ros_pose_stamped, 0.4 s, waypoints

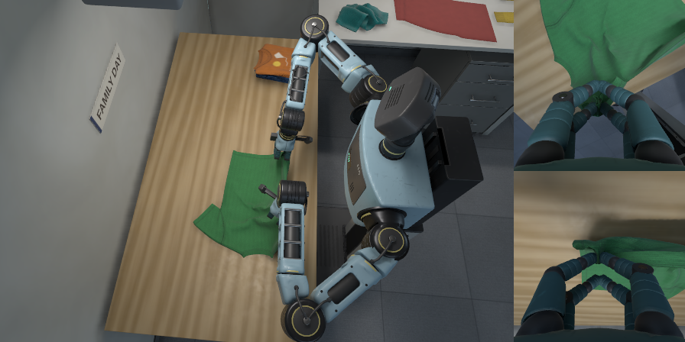R 326 -164 913, 11 0 -99, 1 100 0, 0, tips 18 -10 128, 19 7 128, -19 5 127, -19 -5 128. L 325 99 989, 8 -9 -99, -53 -85 3, 0, tips 19 4 131, 19 -5 133, -19 -9 132, -19 7 131. Base. Camera 375 468 2039, 3 -44 -90, -100 -6 0
right_pose: {position: {x: 0.3264, y: -0.1644, z: 0.9125}, orientation: {x: 0.003, y: 0.999, z: 0.000, w: 0.054}}
right_gripper: {position: 0.0002}
right_thumb: {thumb_x: 0.0182, thumb_y: -0.0096, thumb_z: 0.1283}
right_index: {index_x: 0.0186, index_y: 0.0068, index_z: 0.1284}
right_middle: {middle_x: -0.0186, middle_y: 0.0048, middle_z: 0.1275}
right_ring: {ring_x: -0.0186, ring_y: -0.0049, ring_z: 0.1279}
left_pose: {position: {x: 0.3249, y: 0.0991, z: 0.9887}, orientation: {x: 0.960, y: -0.272, z: 0.052, w: 0.032}}
left_gripper: {position: 0.0000}
left_thumb: {thumb_x: 0.0186, thumb_y: 0.0037, thumb_z: 0.1311}
left_index: {index_x: 0.0186, index_y: -0.0053, index_z: 0.1326}
left_middle: {middle_x: -0.0186, middle_y: -0.0089, middle_z: 0.1321}
left_ring: {ring_x: -0.0186, ring_y: 0.0075, ring_z: 0.1310}
base: {forward: 0.0000, left: 0.0000, turn_left: 0.000}

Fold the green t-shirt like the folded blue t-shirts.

right_pose: {position: {x: 0.3053, y: -0.1635, z: 0.8941}, orientation: {x: 0.020, y: 0.999, z: -0.002, w: 0.036}}
right_gripper: {position: 0.0000}
right_thumb: {thumb_x: 0.0181, thumb_y: 0.0103, thumb_z: 0.1173}
right_index: {index_x: 0.0186, index_y: -0.0232, index_z: 0.1074}
right_middle: {middle_x: -0.0186, middle_y: -0.0218, middle_z: 0.1084}
right_ring: {ring_x: -0.0186, ring_y: 0.0222, ring_z: 0.1087}
left_pose: {position: {x: 0.3083, y: 0.0991, z: 0.9692}, orientation: {x: 0.955, y: -0.291, z: 0.034, w: 0.038}}
left_thumb: {thumb_x: 0.0186, thumb_y: -0.0221, thumb_z: 0.1139}
left_index: {index_x: 0.0186, index_y: 0.0335, index_z: 0.1017}
left_middle: {middle_x: -0.0186, middle_y: 0.0302, middle_z: 0.1027}
left_ring: {ring_x: -0.0186, ring_y: -0.0294, ring_z: 0.1035}
